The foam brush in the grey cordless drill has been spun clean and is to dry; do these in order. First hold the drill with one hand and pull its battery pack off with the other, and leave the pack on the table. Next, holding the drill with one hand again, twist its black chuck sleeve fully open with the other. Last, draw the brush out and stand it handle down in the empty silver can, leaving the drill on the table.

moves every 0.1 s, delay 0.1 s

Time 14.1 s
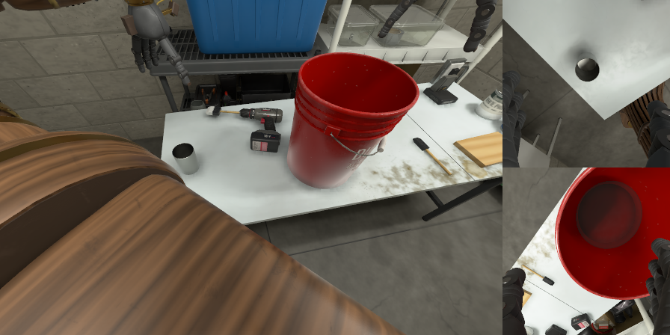C554 R588537363500600500418500557126t500425645i523574647m500574647r477574647e569508284 L444566384500600500583500444126t500576645i523426647m500426647r477426647e385521323 E534554

hold
E490492
E466472
E440451
E428440
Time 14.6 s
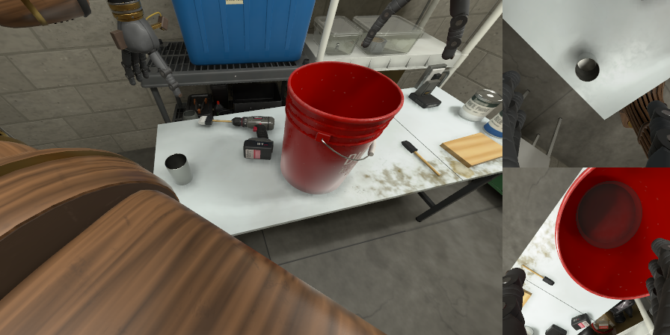C550 R578537368500600500413500550126t500425645i523574647m500574647r477574647e565508288 L433567378500600500587500450126t500576645i523426647m500426647r477426647e379522313 E530550

E438448
hold
hold
hold
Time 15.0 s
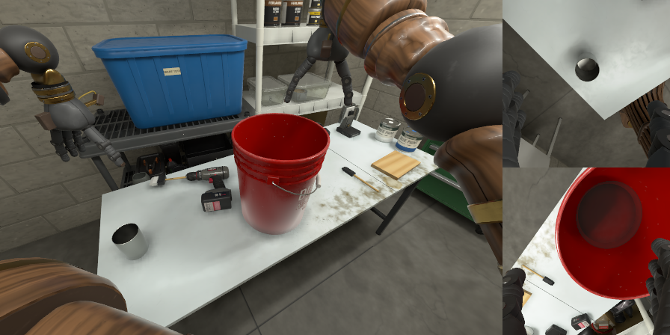C538 R543541380500600500404500528126t500425645i523574647m500574647r477574647e550512300 L400570355500600500596500473126t500576645i523426647m500426647r477426647e363526278 E516538

hold
hold
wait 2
R499500502501502502500 L502503500499498498500t500492500i500508500m500508500r500508500
R497501505502504505500 L504507502497496496500t500488500i500512500m500512500r500512500
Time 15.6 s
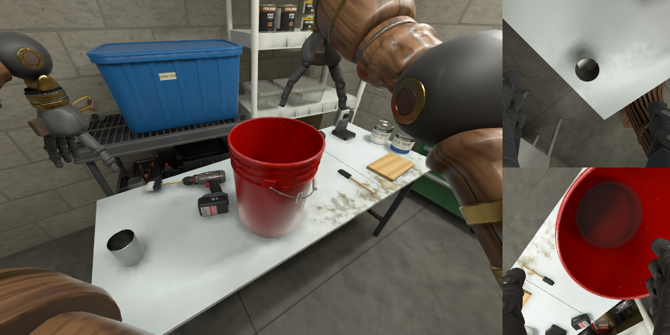C538 R541541381500600500404500527126t500425645i523574647m500574647r477574647e549512300 L399571354500600500597499474126t500576645i523426647m500426647r477426647e363526277 E515538

R495503510503507508500 L507512505495494492500t500489500i500511500m500511500r500511500
R494504515504509510500 L510515507494492490500t500491499i500511499m500511499r500511499
R494504516504509511500 L510516507494491490500t500493500i500511500m500511500r500511500
R495502514504508510500e508518508 L508514507495491491500t500494500i500511500m500511500r500511500
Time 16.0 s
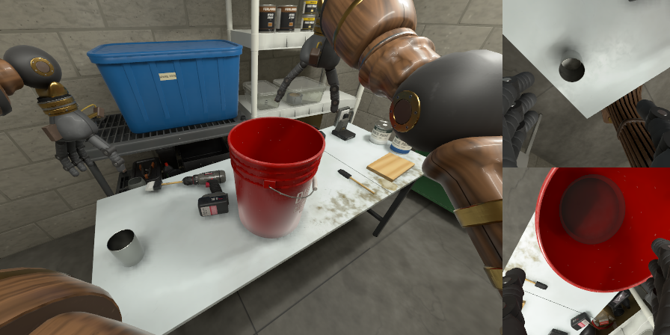C538 R538543386487599506408486537126t500425645i523574647m500574647r477574647e552516302 L402576356513599492598486485103t500563645i523442647m500442647r477442647e365523279 E515538

R495501511503508510500e508520508 L508513507495491491500t500494500i500512500m500512500r500512500
R494501512503510512500e509516507 L508514509494489491500t500493500i500512500m500512500r500512500
R494501515503511514500 L510516512494486490500t500492500i500505500m500505500r500505500
R495500515503511515500 L511516514495485490500t500491499i500505500m500505500r500505500
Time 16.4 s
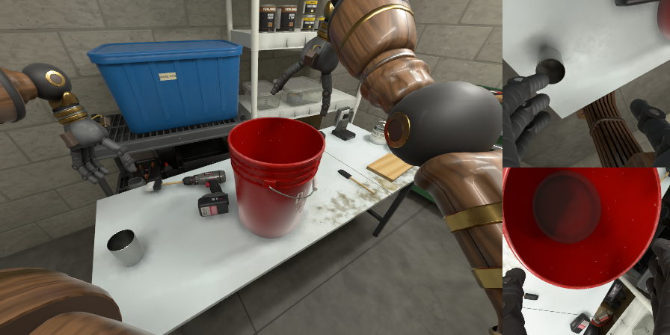C538 R536543392472595514418469548126t500425645i523574647m500574647r477574647e555523306 L406583359528595487596472503083t500556645i523455647m500455647r477455647e368521284 E515538

R495498514502511515500 L509516515495485491500t500490499
R495498513501511515500 L508517516495485491500t500499500i500501500m500501500r500501500
R496496512501511515500 L508517516495484491500t500490500i500508500m500508500r500508500
R497497512501511515500 L509517517495484492500t500497500i500501500m500501500r500501500
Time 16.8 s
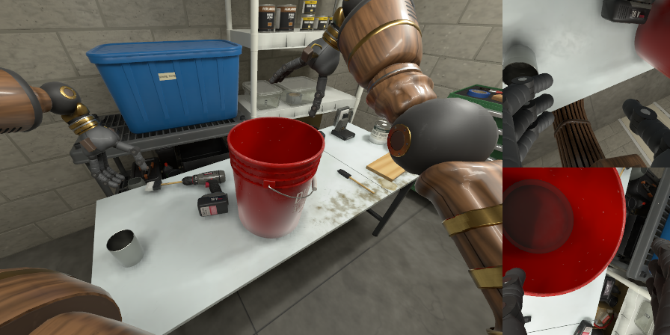C538 R533543398455586522437451560126t500425645i523574647m500574647r477574647e559528307 L411590366545589488587460527073t500549645i523458647m500458647r477458647e371519290 E515538

R498496511500510515500 L509518518495484492500t500495500
R499496509499510516500 L509518518495484493500
R500494507499510516500 L511519517496484493500
R501494507498509516500 L512519517496484492500
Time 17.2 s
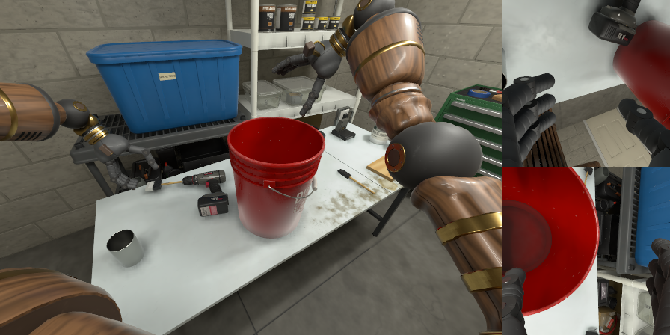C538 R532541403440574531460439569126t500425645i523574647m500574647r477574647e563537309 L415598374557582493573454551067t500544645i523459647m500459647r477459647e376519298 E515538

R501493506498509516500 L512520516495483492500
R502493505497509516500 L512520514495484492500
R502493504497508517500 L513520512495484492500
R503492503497507517500 L514519511495484491500
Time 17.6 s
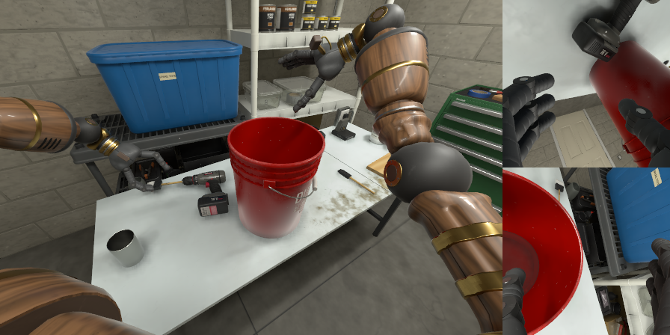C538 R532537406428559537486435575126t500425645i523574647m500574647r477574647e567545310 L421607381567574502552451570067t500544645i523459647m500459647r477459647e380521305 E515538

R505492502496507516500 L515518509495484491500
R506491501495506517500 L515516506496484491500
R505491499495506517500 L514515504496485491500
R506491498495506517500 L513513503496485491500
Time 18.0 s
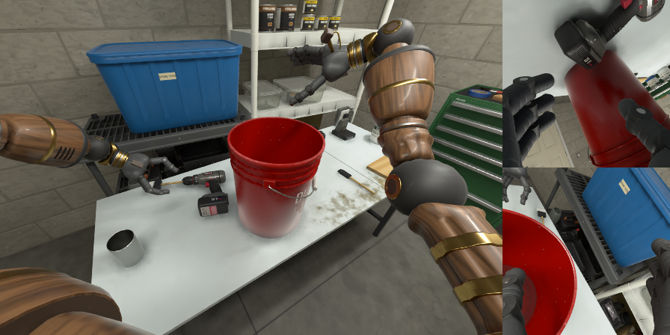C538 R534534407419542542510440579126t500425645i523574647m500574647r477574647e570553310 L428615385575565514526452583067t500544645i523459647m500459647r477459647e381525309 E515538

R507491498495505517500 L512511502496484491500
R507492496495504516500 L511508501496484491500
R507492495495503515500 L509506500497484491500
R506493496496502511500 L507504499498483491500
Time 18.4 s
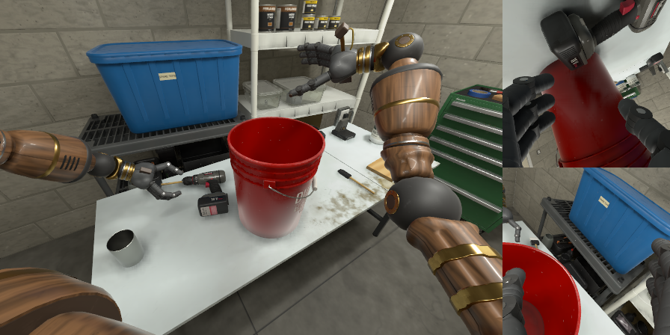C538 R537529405415525546530451582126t500425645i523574647m500574647r477574647e573562309 L433620387578556528499456590067t500544645i523459647m500459647r477459647e379529308 E515538

R503496497497501507500 L506503500497483492500
R500498498499500504500 L504502500497483493500
L503501499497483494500
L502501499497483494500
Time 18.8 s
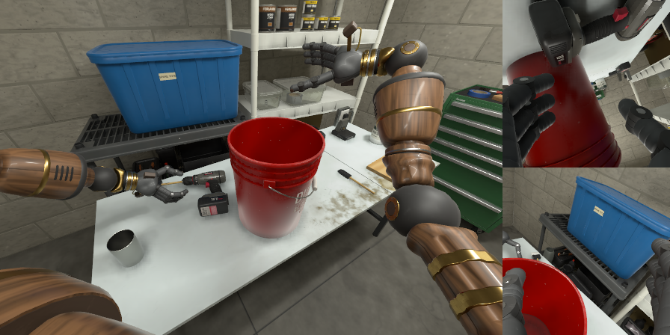C538 R538528405413518546535457583126t500425645i523574647m500574647r477574647e575566308 L435621387574548546471461587067t500544645i523459647m500459647r477459647e373534302 E515538

R500499499 L501500499496483494500
L501500499495483495500
L501499499496483495500
L501499499496486496500
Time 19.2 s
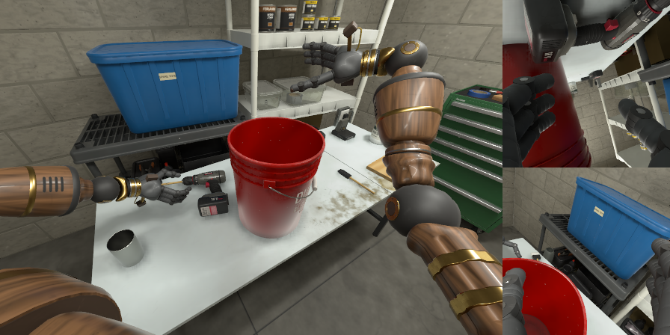C538 R538528405413518546535457583126t500425645i523574647m500574647r477574647e575566309 L436621387564546561446470579067t500544645i523459647m500459647r477459647e365542292 E515538

L500500499496489497500
L500500500496491498500
L501499500497492498500
L501499500498493499500
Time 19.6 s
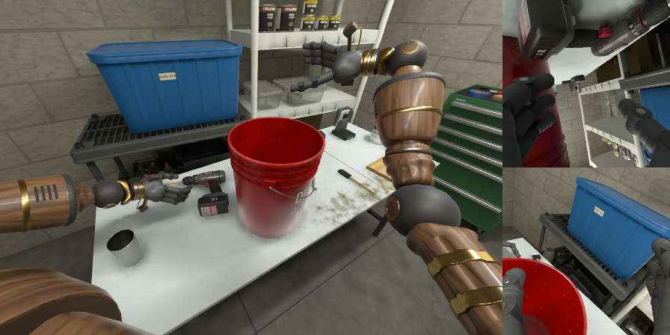C538 R538528405413518546535457583126t500425645i523574647m500574647r477574647e575566308 L436621387555548568432478570067t500544645i523459647m500459647r477459647e361552285 E515538

L501500499498494499500
L500500499497495498500
L501499499497495498500
L501499500497494499500
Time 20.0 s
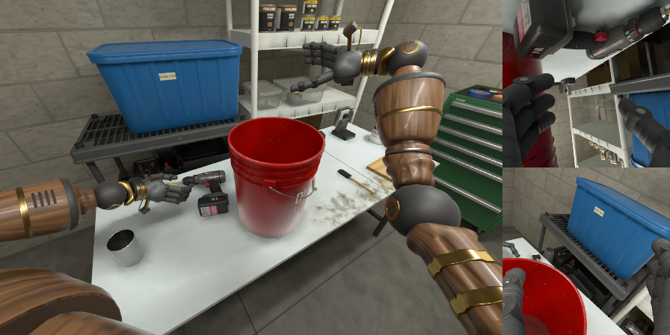C538 R538528405413518546535457583126t500425645i523574647m500574647r477574647e575566309 L436621387550549571426482565067t500544645i523459647m500459647r477459647e360559282 E515538

L500500500497494499500
L501500500496493498500
L502500500495491497500
L503500500493488496500
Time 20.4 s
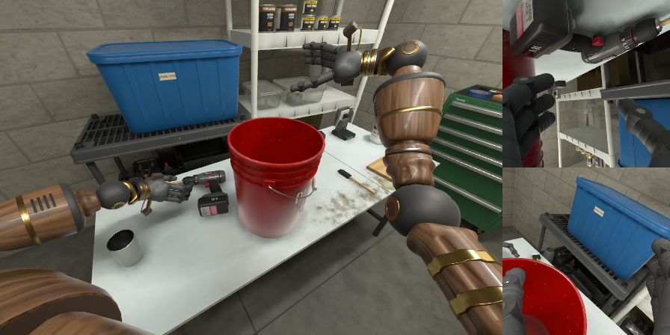C538 R538528405413518546535457583126t500425645i523574647m500574647r477574647e575566309 L436621387544552573419488557067t500544645i523459647m500459647r477459647e360568279 E515538

L503500501491488496500
L503500501494493498500
hold
hold
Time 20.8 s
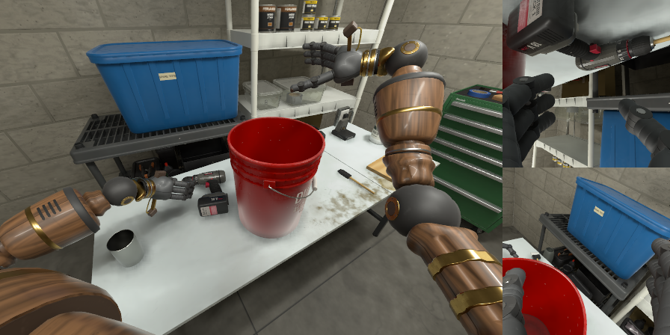C538 R538528405413518546535457583126t500425645i523574647m500574647r477574647e575566308 L437622388536558573412496547067t500544645i523459647m500459647r477459647e364584277 E515538

hold
hold
L501500502495494498500
L503501504490488496500
L506501506488486495500
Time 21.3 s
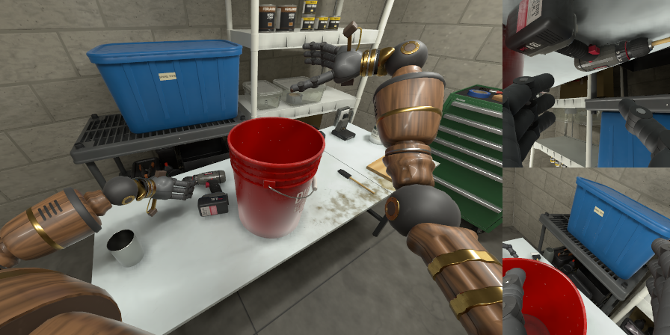C538 R538528405413518546535457583126t500425645i523574647m500574647r477574647e575566309 L437622388534559573410498544067t500544645i523459647m500459647r477459647e366589277 E515538

L506502507488486495500
L506503508488487494500
L507504510487488494500
L507504510487488494500
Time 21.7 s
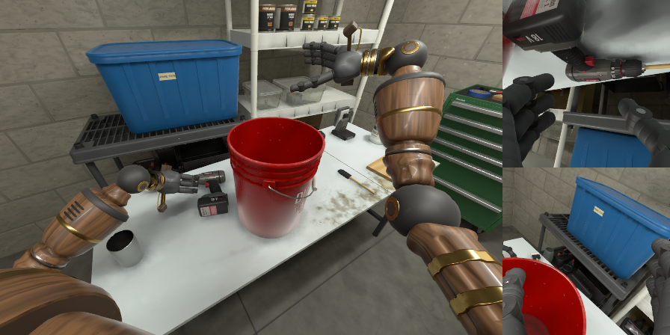C538 R538528405413518546535457583126t500425645i523574647m500574647r477574647e575566308 L439623391525570567404513524067t500544645i523459647m500459647r477459647e380608283 E515538

L508504511487488495500
L510506515486489495500
L512508517486489495500
L513509516486488495500
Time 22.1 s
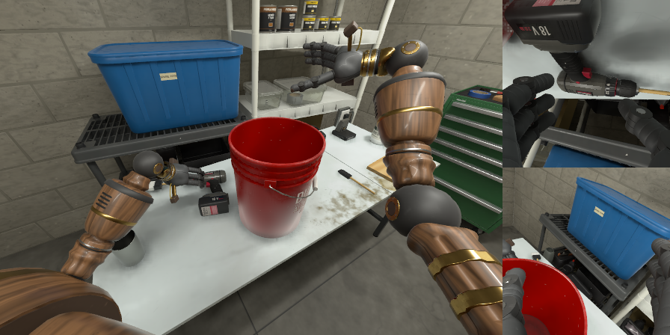C538 R539528405413518546535457583126t500425645i523574647m500574647r477574647e575566309 L443626396521581555403524503067t500544645i523459647m500459647r477459647e400619295 E515538

L513509515486488495500
L514509515486489496500
L515510515486489497500
L517510513486490497500
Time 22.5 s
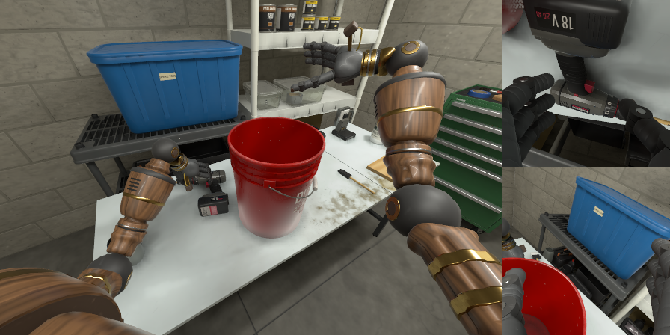C538 R539528405413518546535457583126t500425645i523574647m500574647r477574647e575566309 L449630403519590540406529480067t500544645i523459647m500459647r477459647e418619307 E515538

L518509511487491498500
L515506507490493499500
L511503504493496500500
L505501501497498500500
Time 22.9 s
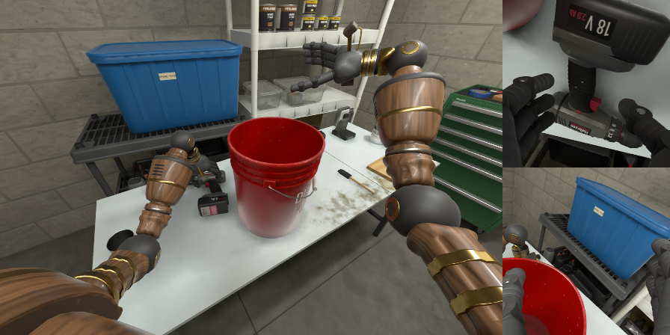C538 R538528405413518546535457583126t500425645i523574647m500574647r477574647e575566308 L456635407518595524411526462067t500544645i523459647m500459647r477459647e432615317 E515538

hold
hold
hold
L502505504497500503500
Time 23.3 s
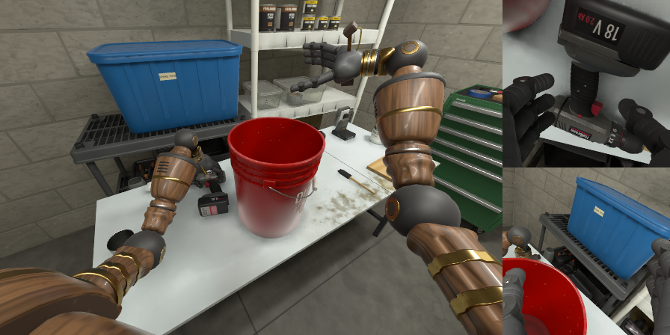C538 R538528405413518546535457583126t500425645i523574647m500574647r477574647e575566308 L458635408518596522412525460067t500544645i523459647m500459647r477459647e434614318 E515538

L503512509494501505500
L505517513491501507500
L505520514490501509500
L504522511492501508500
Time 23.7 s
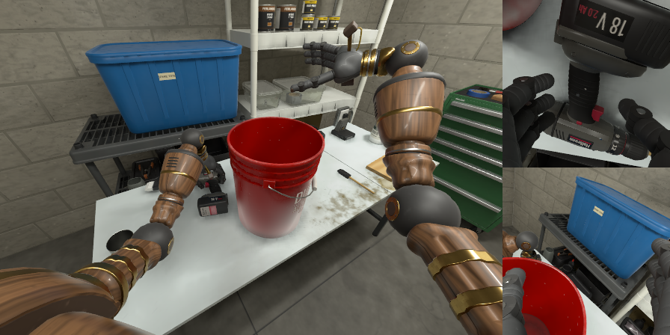C538 R538528405413518546535457583126t500425645i523574647m500574647r477574647e575566308 L459640411511598513410516459067t500544645i523459647m500459647r477459647e441609323 E515538

L502523507495501505500
L501522504497500502500
L500520502
L500517500501500500500
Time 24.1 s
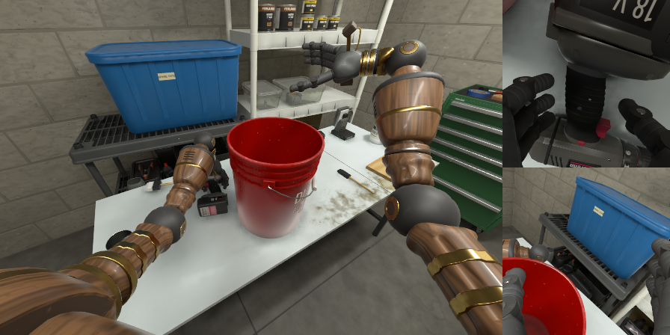C538 R538528405413518546535457583126t500425645i523574647m500574647r477574647e575566308 L460650415503600503409504459067t500544645i523459647m500459647r477459647e447601328 E515538

R500498497 L500512499
R502499499 L502507500
hold
R502501501 L502500501
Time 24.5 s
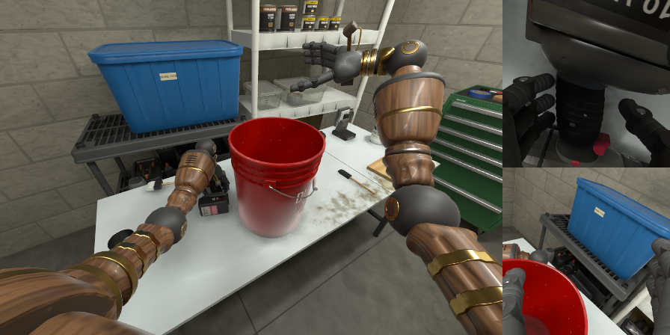C538 R538528405413518546535457583126t500425645i523574647m500574647r477574647e575566309 L460656415504600504409505460067t500544645i523459647m500459647r477459647e448602328 E515538

hold
L500499500t500499500i500502500m500502500r500502500
L499499499t500495500i500505500m500505500r500505500
hold
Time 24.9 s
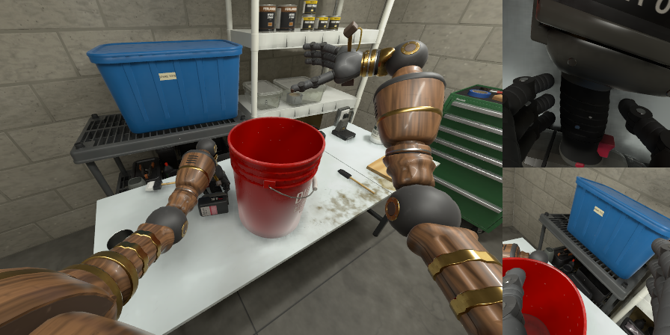C538 R538528405413518546535457583126t500425645i523574647m500574647r477574647e575566309 L461656415503600504409505460067t500544645i523459647m500459647r477459647e448602328 E515538

Lt500495500i500505500m500505500r500505500
L500500500t500495500i500505500m500505500r500505500
Lt500495500i500505500m500505500r500505500
Lt500495500i500505500m500505500r500505500
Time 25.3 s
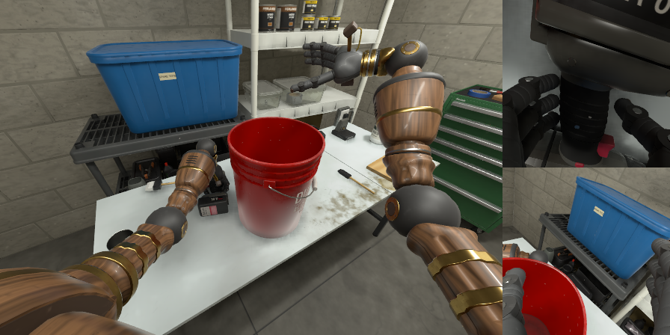C538 R538528405413518546535457583126t500425645i523574647m500574647r477574647e575566308 L461657415503600504409505459056t500539645i523465647m500465647r477465647e448602328 E515538

Lt500495500i500505500m500505500r500505500
Lt500495500i500505500m500505500r500505500
Lt500495500i500505500m500501500r500505500
Lt500494500i500505500r500500499
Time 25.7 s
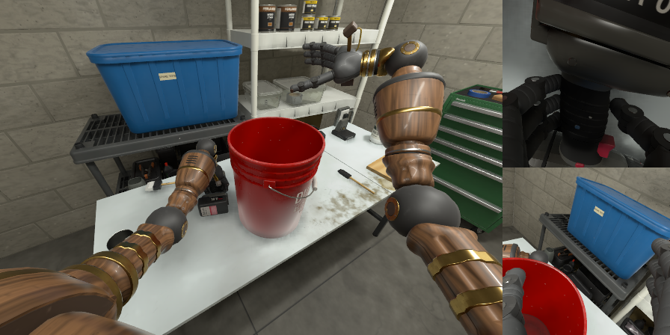C538 R538528405413518546535457583126t500425645i523574647m500574647r477574647e575566308 L461657415504600504409505459046t500534645i523470647m500470647r477470647e448602328 E515538

Lt500494500i500500499m500499500r500499500
Lt500494500i500499500
Lt500490497i500507498m500506499r500507499
Lt500475490i500517496m500516496r500516496
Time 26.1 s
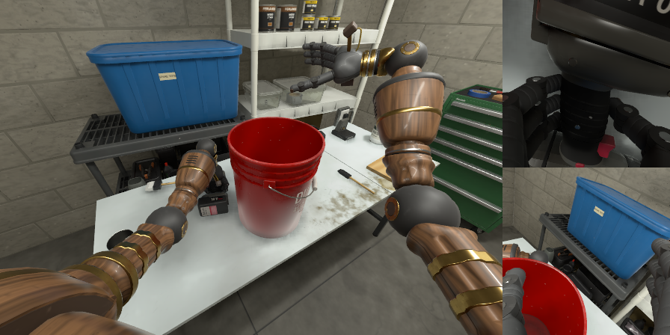C538 R538528405413518546535457583126t500425645i523574647m500574647r477574647e575566308 L461657415503600504409505459042t500529645i523470647m500469647r477469647e448602328 E515538

Lt500463481i500525492m500524493r500524493
Lt500462480i500525492m500524493r500524493
Lt500462480i500526492m500524493r500525493
hold
Lr500524492
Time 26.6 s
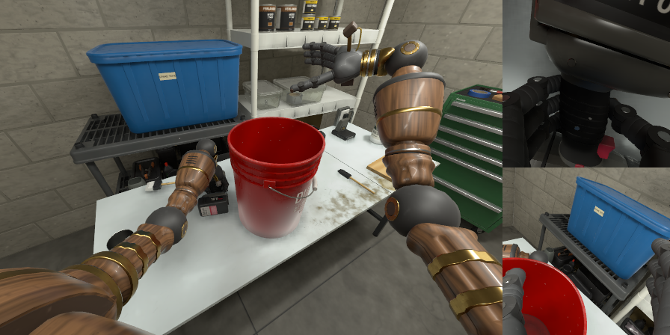C538 R538528405413518546535457583126t500425645i523574647m500574647r477574647e575566308 L461657415504600504409505459037t500526644i523473646m500472646r477472646e448602328 E515538

Li500525492
hold
R500499499
L499497499
L499496499
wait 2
L500491500
L500485500
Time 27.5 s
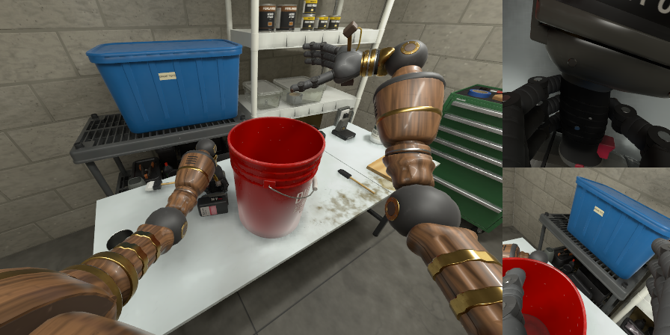C538 R538528405413518546535457583126t500425645i523574647m500574647r477574647e575566308 L461657415504600504409505459037t500526645i523473646m500472646r477472646e448602327 E515538

L500475500
L500466499
L500459500
L500452501501499501500
